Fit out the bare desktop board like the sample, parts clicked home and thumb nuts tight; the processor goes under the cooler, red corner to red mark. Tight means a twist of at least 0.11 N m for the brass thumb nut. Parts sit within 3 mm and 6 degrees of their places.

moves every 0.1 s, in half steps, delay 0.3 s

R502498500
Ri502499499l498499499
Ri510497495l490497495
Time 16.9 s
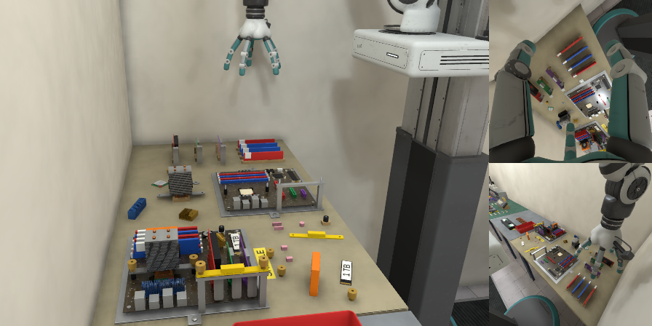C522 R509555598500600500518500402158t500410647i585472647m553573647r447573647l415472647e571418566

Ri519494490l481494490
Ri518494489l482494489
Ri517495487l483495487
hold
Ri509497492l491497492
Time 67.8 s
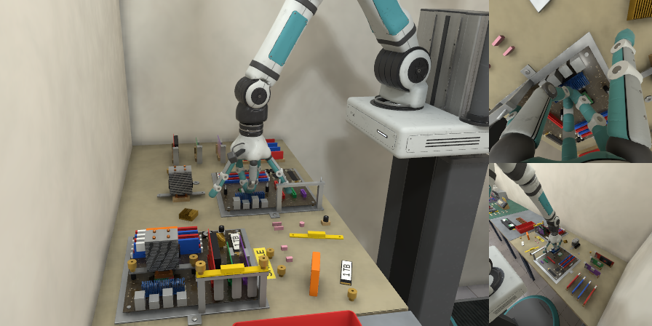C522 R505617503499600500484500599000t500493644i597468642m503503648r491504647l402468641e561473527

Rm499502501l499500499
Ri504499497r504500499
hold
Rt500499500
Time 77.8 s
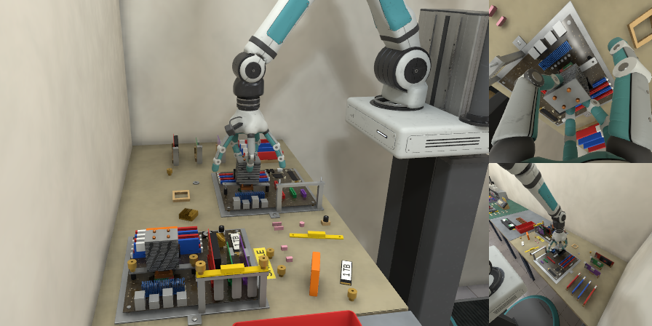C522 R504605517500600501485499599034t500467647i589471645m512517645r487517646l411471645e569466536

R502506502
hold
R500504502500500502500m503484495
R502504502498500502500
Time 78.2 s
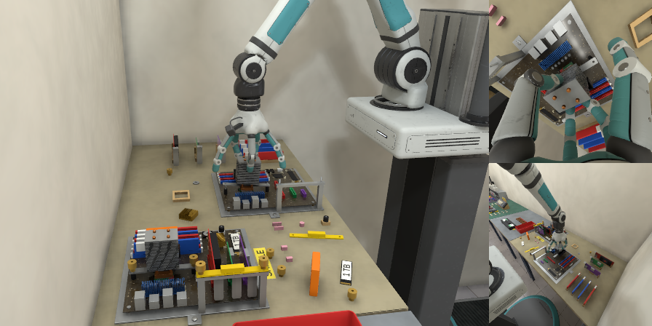C522 R504605518500600501485499599034t500467647i589471645m512517645r487517646l411471645e569466535

R502504502498500502500
R500504502
hold
R502504502
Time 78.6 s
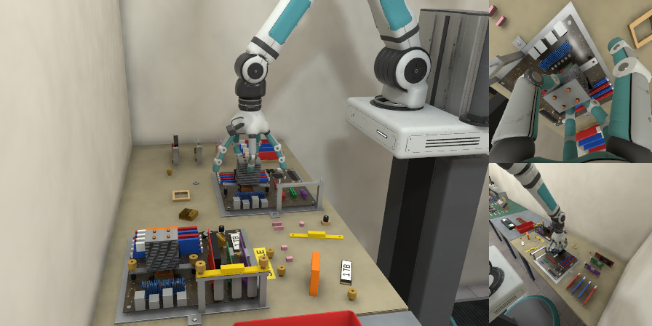C522 R504605518499600500485500599034t500467647i589471645m512517645r487517646l411471645e570466536

Rt499525487m504484494
R500502502
hold
R500498500
R498498500
hold
R500496504
R502496504
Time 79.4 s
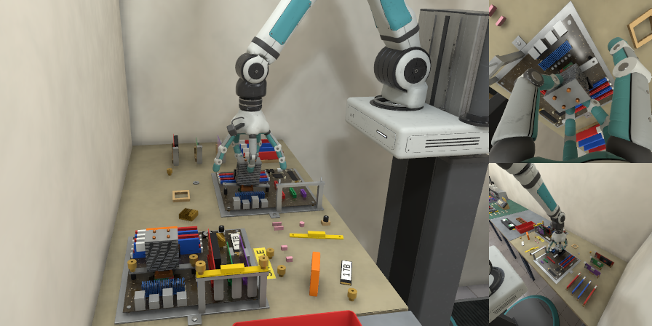C522 R504605517498600500485500599034t500467647i589471645m513517646r487517646l411471645e570466536

R504500502
R504502502
R502502502
R500504502m504485494r500481491
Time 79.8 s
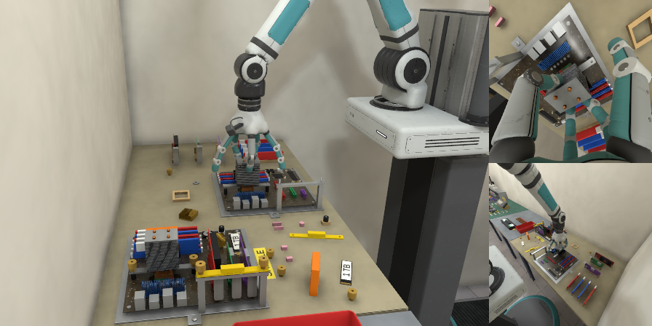C522 R504605518499600500485500599034t500467647i589471645m513517646r488517646l411471645e570466536

R502506502
R502506502
hold
R504504504500500498500
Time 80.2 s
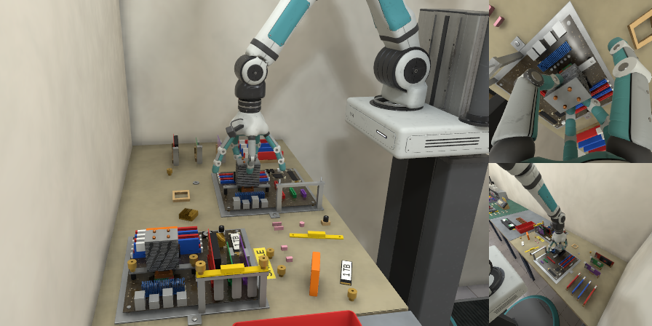C522 R504606517499600500485500599034t500467647i589471645m514517646r488517646l411471645e569466535

R504506504500502498500
R502506502500502498500
R502506502498502498500
R502506504498502496500m503485495r498481492
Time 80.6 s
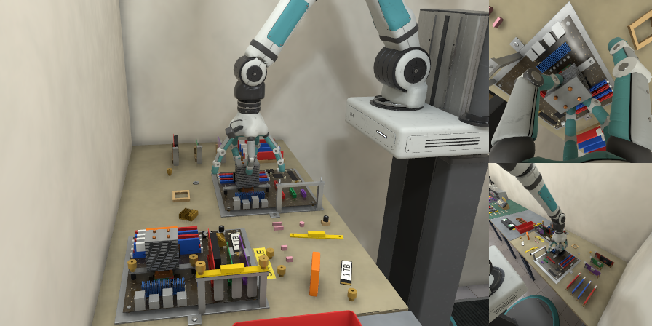C522 R504607517499600500485500599034t500467646i589471645m514517646r488517646l411471645e568467535

hold
R500498502500500500500
hold
hold
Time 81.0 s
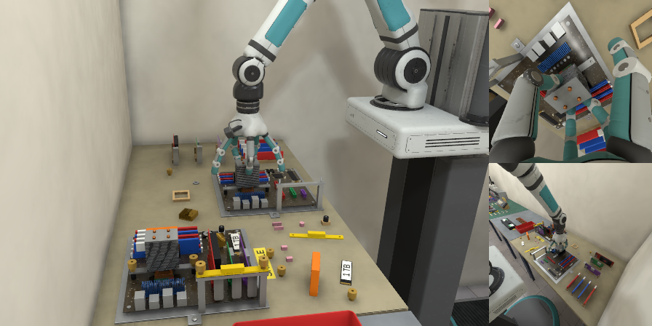C522 R504607518501600499487502599034t500467646i589471645m514517645r488517646l411471645e567467536

R502498502
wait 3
R502500502t500522490m501488496r498483494
Rt500510497m500495499r500494498
Rt500499500m501500500r500500499
Rm501500500r499500500
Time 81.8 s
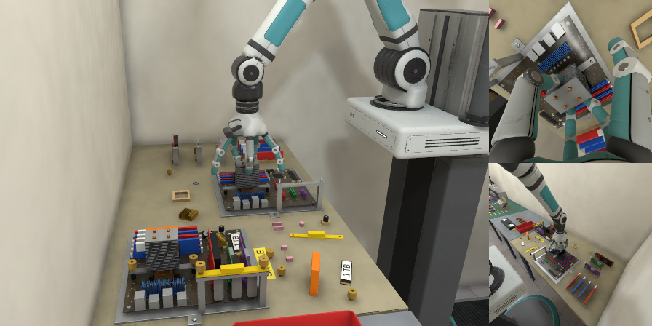C522 R503607517501600499487501599034t500467646i589471645m514517646r488517646l411471645e567467536

Rm501500500r499500500
Rt500500499m501500500r499500500
Rt500498500i503499499m503502500r497502500l497499499
Rt500496500m504505500r496504500
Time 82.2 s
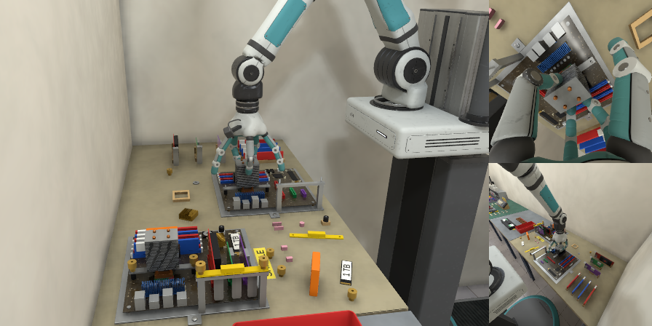C522 R503607517501600499487501599038t500465647i589471645m514518646r488519646l411471645e567467536

Rr496504500
Rt500499500i507498496m503504500r497504500l493498496
Rt500501500i513496492m503505500r496505500l488496492
Rt500502500i515495490m502504500l487496492
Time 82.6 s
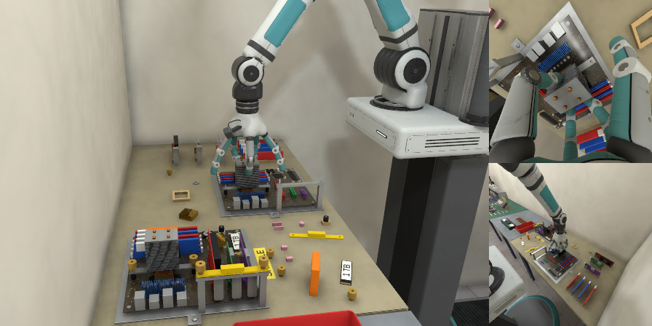C522 R503607517501600499487501599045t500462647i592470644m517521646r485522646l409470644e567467536

Rt500503500i513496491r497503501l490497493
Ri509497493l492498495
Rt500503500l493498495
Ri502499498l495498495
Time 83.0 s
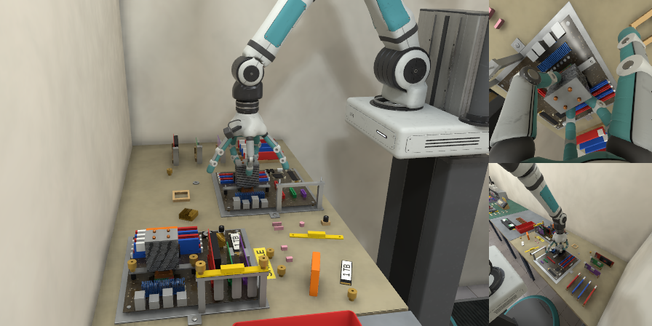C522 R503607517501600499487501599052t500463647i605466636m520526646r481526646l397466637e567467536

R502484502t500501500
R502468502t500501500m499500500r501499500l498499498
R494458506500494500500t500504500i501500499m497497500r503496500l497499497
R482456513500488500500t500508500m495494500r505493500
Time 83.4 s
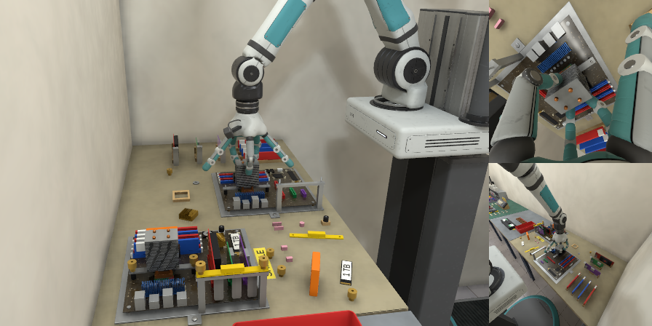C522 R503607517501600499487501599052t500466647i612464630m520527646r480527647l389464631e568467536

R459468526500474498500t500510500m494492500r506491500
R437484538500460496500t500505500m497496500r503495500
R416494549498442492500t500505500i502499498m497496500r503496500
R402498556498424492500t500504498m498497499r503497498
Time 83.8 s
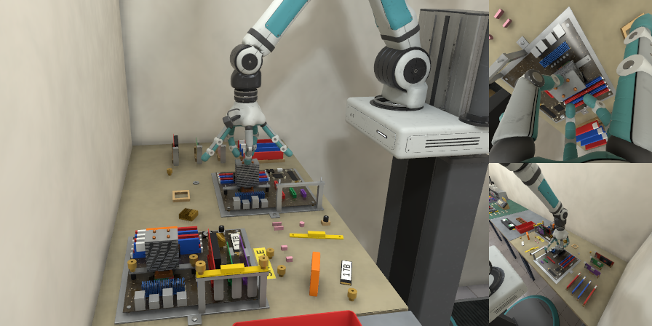C522 R500598519501600499480501598041t500472647i611464631m517523647r483523647l390464632e570465538

R402500558496416492500t500501500m500499500r501499500
R406498556494412490500t500501500m500499500r501499500
R406498556492410490500t500499501m500501501r500500501
R406500556490410490500t500502499m499499499r501498499
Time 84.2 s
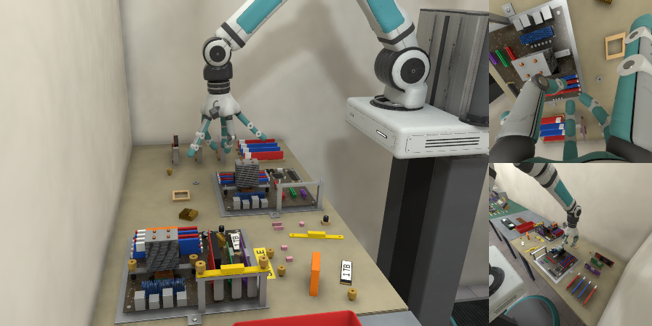C522 R481597530508600499436505577028t500478646i612464630m513518646r487517646l390464632e555474541

R410500553490414492500t500501500m499499500r500500499l496499496
R416500549490422492500r500501500
R431516539490434492500r499501501
R451538528490446494500
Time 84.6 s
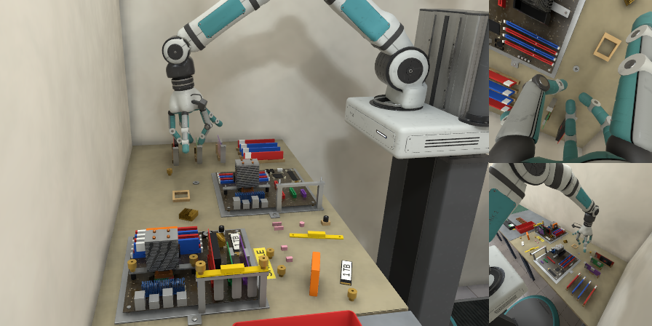C522 R460597542516599500403516519027t500479646i612463630m513518646r488517646l390464632e539490545

R469562519490450496500
R480582511490452496500
R490578504494464496500
R498558502496480498500
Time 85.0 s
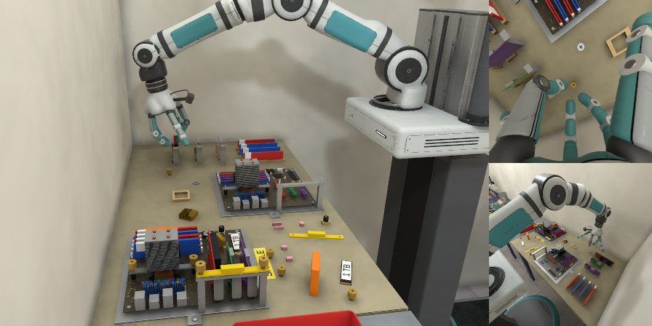C522 R447603550522598501407521470027t500479646i612463630m513518647r487518647l390464631e528509548

R502530500498492502500
R504510502
hold
hold
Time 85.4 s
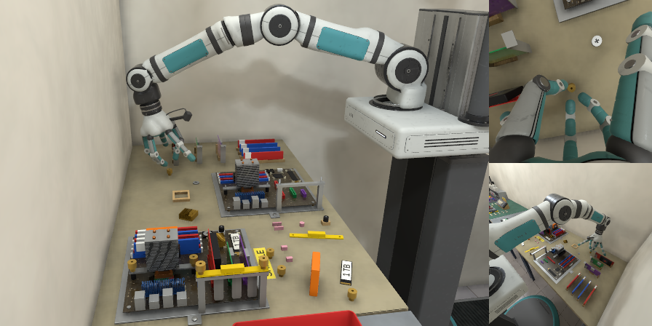C522 R445619551525597501417522449027t500479646i612463630m513518647r487518647l390464631e524519548

hold
hold
hold
R502496500
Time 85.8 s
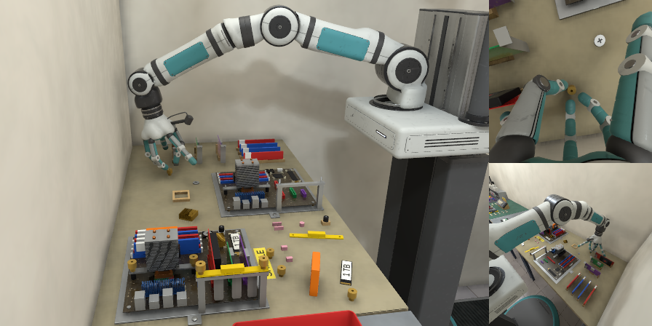C522 R445619551524597502417521449027t500479646i612463630m513518647r487518647l390464631e524519548

R502496498
hold
hold
R500508500
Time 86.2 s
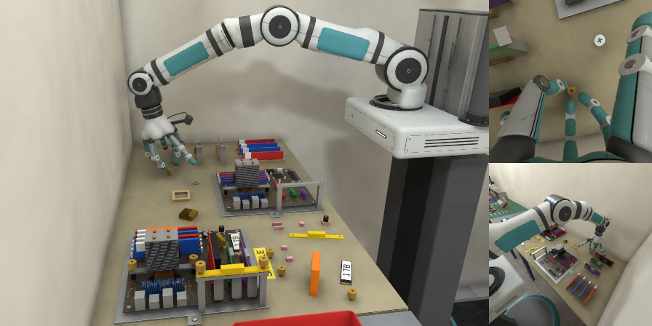C522 R445619551524597502417521449027t500479646i612463630m513518647r487518647l390464631e524519548

R500516498
R500518498
R502518500
R502516500
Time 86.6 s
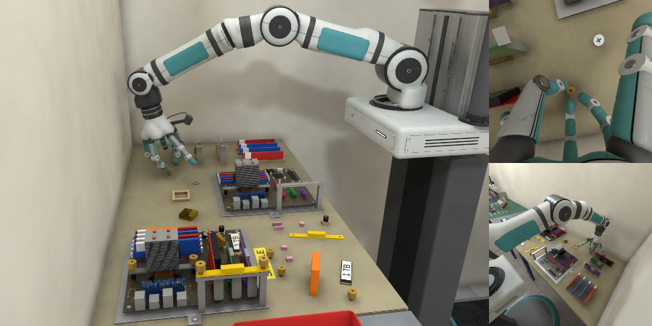C522 R444620551524597502417521449027t500479646i612463630m513518647r487518647l390464631e524520548

R502512500
hold
R502500502t500501500m499499500r502498499l498499498
Rt500505500m497496500r504495500
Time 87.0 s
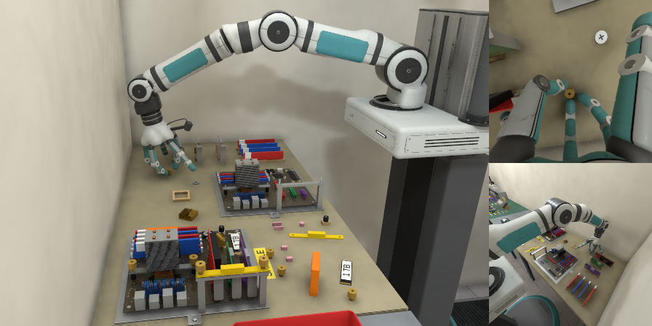C522 R444624550524597502417521449027t500479646i612463630m513518647r487518647l390464631e523523548

hold
Rt500505500m497496500r503496500
Rt500505500m497496500r504495499
Rt500505500m497496500r504495500
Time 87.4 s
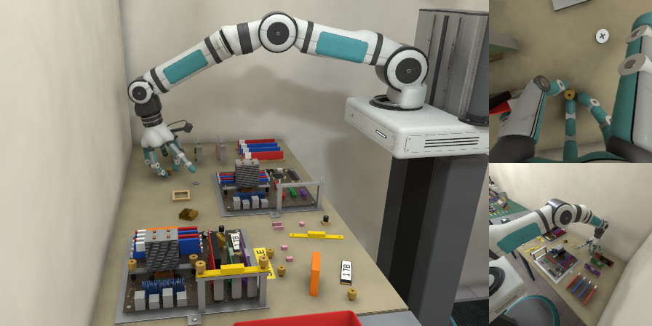C522 R444625550524597502417521449021t500482647i612463630m511516647r489515647l389464631e523523548

Rt500499500m497495500r500499500
Rt500503498m498498498r502497498
R502500500t500508496i498501502m497496497r504495496l501500500
Rt500509496i494502505l504501504
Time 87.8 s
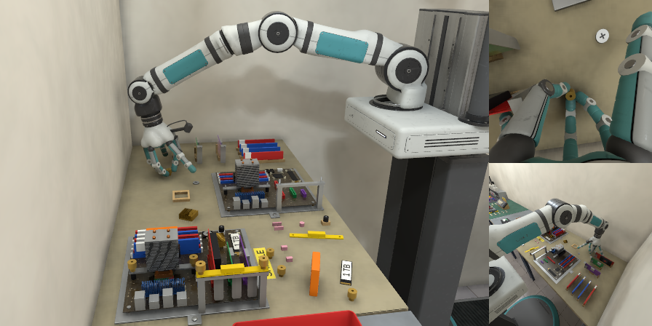C522 R444625550524597502417521449014t500485648i612463630m509512648r492512648l389464631e523523548

Rt500506497i493502506m498497498r503496497l505502504
Rl503501503
Ri499500501l503501502
Rr502495498l504501503
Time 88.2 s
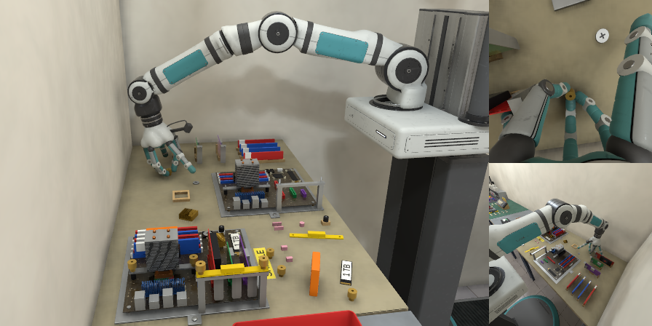C522 R444625550524597502417521449013t500486647i608465634m508512647r492512647l393465634e523523548

hold
Rl504501502
hold
R502494500i499500500l502501501
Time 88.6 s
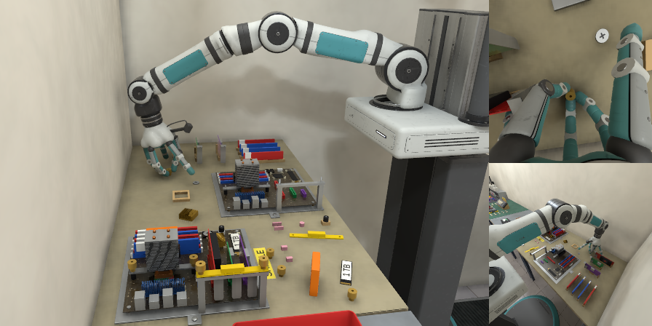C522 R444625550524597502417521449013t500486647i604466637m508512647r492512647l398466638e523523548

R502478500500498500500l503501502
R502456500500496500500
R504426500500492500500i496502503r503495497
R510402496500488500500i494502504
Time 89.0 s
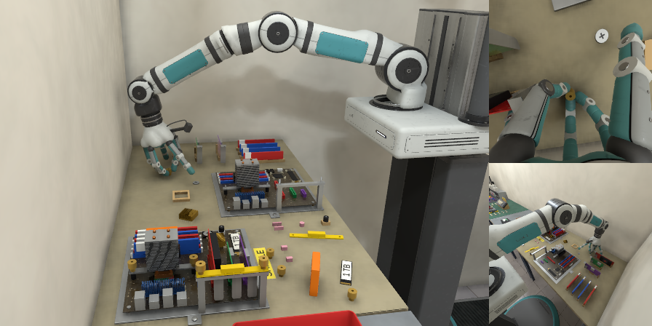C522 R444623550524597502417521448013t500486647i603466637m508512647r492512647l401468640e523522548

R516396489500486500500
R523406483500486500500
R535434473500486500500
R547462464500486500500
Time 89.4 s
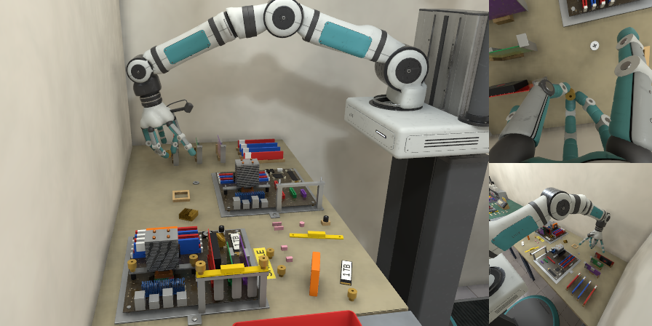C522 R446604549523597504422521441013t500485647i598468640m508512647r492512647l403468641e528509547

R564484450500482500500
R582494435500480500500t500506497i498501501l501501501
R591496426500478498500m498496498l502501501
R591496426500476498500t500507496i497501502m498495497r503494496l503501501
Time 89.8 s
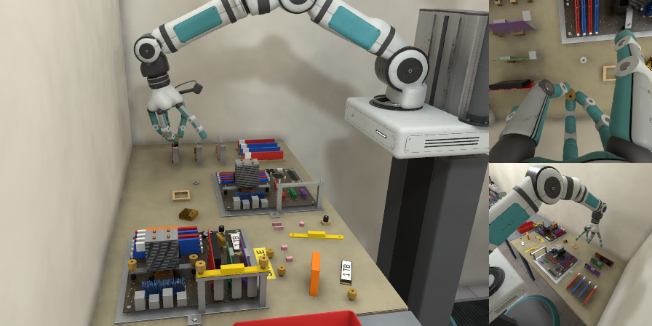C522 R456595541522597507429521432013t500485647i597468641m508512647r492512647l403468641e536494542

R589498429500478498500i496501502l503501502
R585502433500480498500i495502502m497495497l504501502
R570512445498484498500
R553528460498488498500i498501501l503501501
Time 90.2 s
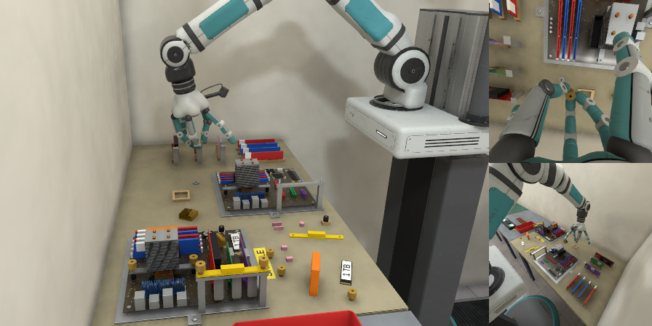C522 R476594524521597511442521421012t500486647i594469643m508512647r492511647l406470643e548481535

R535552475500490498500
R521570485500490500500
R510566494
R504548498500496500500
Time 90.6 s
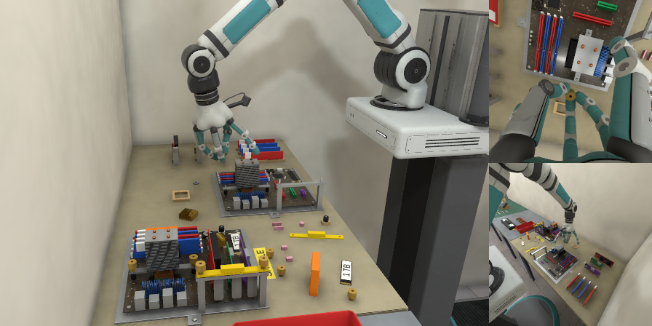C522 R488601514520597513451522416012t500486647i590471644m508512647r492511647l410471644e552479530

R502524502
R502506502498500500500
Ri499500501l501500501
hold
